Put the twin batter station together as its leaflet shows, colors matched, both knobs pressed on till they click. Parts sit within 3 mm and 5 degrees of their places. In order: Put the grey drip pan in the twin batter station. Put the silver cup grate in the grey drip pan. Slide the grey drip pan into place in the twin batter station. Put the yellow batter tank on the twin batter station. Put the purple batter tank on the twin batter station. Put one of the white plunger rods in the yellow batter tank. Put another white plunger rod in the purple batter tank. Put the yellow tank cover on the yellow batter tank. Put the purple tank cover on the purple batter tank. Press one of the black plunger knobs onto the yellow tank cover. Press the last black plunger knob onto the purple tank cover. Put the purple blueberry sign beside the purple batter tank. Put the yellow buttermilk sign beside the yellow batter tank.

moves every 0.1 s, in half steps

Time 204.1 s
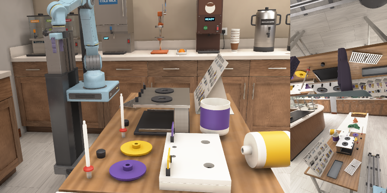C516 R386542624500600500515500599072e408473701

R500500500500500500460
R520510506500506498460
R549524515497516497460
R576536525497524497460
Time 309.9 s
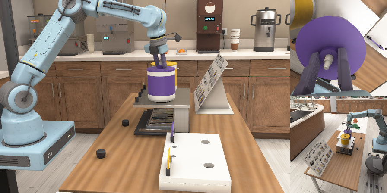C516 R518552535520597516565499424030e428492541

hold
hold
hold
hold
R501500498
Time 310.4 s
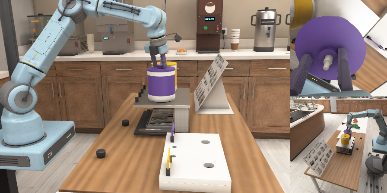C516 R518553535520597516564499424047e428492541

R497486497
R488460495499496502500
R461454493497488503500
R425472489497480503500
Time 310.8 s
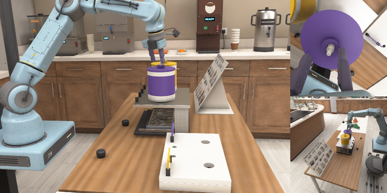C516 R515546534519597515568498426047e425489538

R401492489495474505500e422452476
R397506490493470506500e423456471
R406528496493468506500e433466471
R418552501493468506500
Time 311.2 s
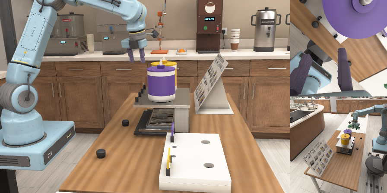C516 R493548532512598515582498443047e408480532

R438574509493470506500
R456588513493472506500
R465596517493474504500
R470596520493474504500
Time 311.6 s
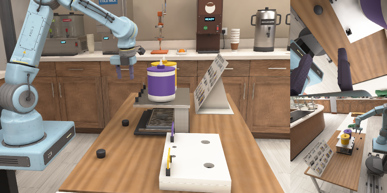C516 R483566534506599511592498462047e406479533

R473594523493472504500
R478594528493472504500
R482592537492474502500
R488588544494472501500
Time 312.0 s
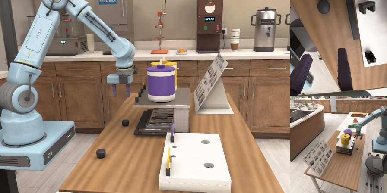C516 R478587541502600507598499482047e413485541

R491586549494472501500
R498580552492474502500
R500568551494476501500
R503552547496480501500
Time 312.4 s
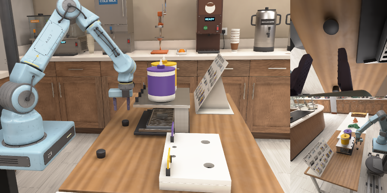C516 R477605552500600502600500502047e421494552

R504536534496486499500
R504524524498490499500
R503512512
R501504504500498500500
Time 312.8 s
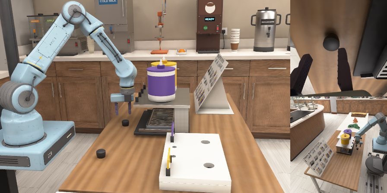C516 R478610558500600500599500510047e423498557

hold
hold
R500500500
R501512498
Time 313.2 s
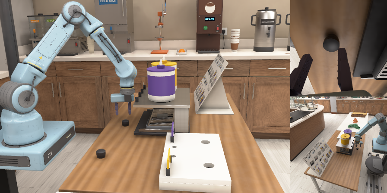C516 R478611558500600500599500511047e423499557

R506532490
R507544488
R502544493
R498534499
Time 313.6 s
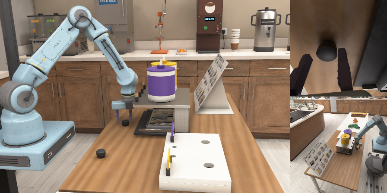C516 R479620556500600500599500510047e429503557

R496522501
R498512500
hold
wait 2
R500500500500500500460
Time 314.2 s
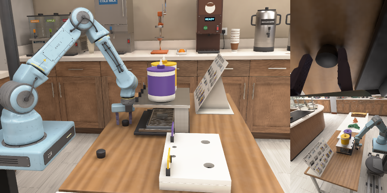C516 R478622556500600500599500511047e431505558

R500500500500500500460
R500500500500500500460
R500500500500500500461
hold
